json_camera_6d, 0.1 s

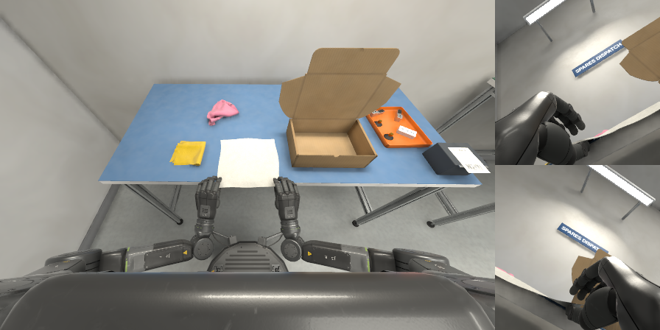R 109 69 624, -14 -65 75, 0 -75 -66, 14, tips 15 31 125, 21 60 126, 4 60 126, -13 59 122, -28 61 109. L -109 67 626, 15 -65 75, 0 76 65, 16, tips 15 -29 124, 21 -60 126, 4 -60 125, -13 -57 122, -28 -60 109. Base. Head 0 54. Camera 1375, 0 -55 -83
{"right": {"position": [0.109, 0.069, 0.624], "rotation": [-0.990, 0.094, -0.107, -0.001, -0.755, -0.656], "gripper": 0.014, "thumb": [0.015, 0.031, 0.125], "index": [0.021, 0.060, 0.126], "middle": [0.004, 0.060, 0.126], "ring": [-0.013, 0.059, 0.122], "little": [-0.028, 0.061, 0.109]}, "left": {"position": [-0.109, 0.067, 0.626], "rotation": [0.989, 0.098, -0.114, 0.000, 0.758, 0.652], "gripper": 0.016, "thumb": [0.015, -0.029, 0.124], "index": [0.021, -0.060, 0.126], "middle": [0.004, -0.060, 0.125], "ring": [-0.013, -0.057, 0.122], "little": [-0.028, -0.060, 0.109]}, "base": [0.000, 0.000, 0.000], "head": [0.000, 0.948]}

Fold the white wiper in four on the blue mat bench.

{"right": {"position": [0.109, 0.071, 0.624], "rotation": [-0.990, 0.094, -0.107, -0.001, -0.754, -0.657], "gripper": 0.004, "thumb": [0.015, 0.037, 0.125], "index": [0.021, 0.054, 0.126], "middle": [0.004, 0.054, 0.126], "ring": [-0.013, 0.053, 0.122], "little": [-0.028, 0.056, 0.109]}, "left": {"position": [-0.109, 0.068, 0.627], "rotation": [0.989, 0.098, -0.114, 0.000, 0.758, 0.653], "gripper": 0.006, "thumb": [0.015, -0.034, 0.124], "index": [0.021, -0.054, 0.126], "middle": [0.004, -0.055, 0.125], "ring": [-0.013, -0.051, 0.121], "little": [-0.027, -0.055, 0.109]}, "base": [0.000, 0.000, 0.000], "head": [0.000, 0.946]}
